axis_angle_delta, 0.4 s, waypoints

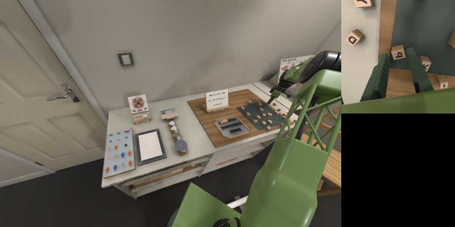R 1071 -94 43, 0 0 -100, -95 30 0, 33. Base. Camera 8 236 687, 59 36 -73, 52 -85 0

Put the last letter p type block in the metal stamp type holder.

position: -0.1 -0.1 -1.2
base: 0.0 0.0 0.0
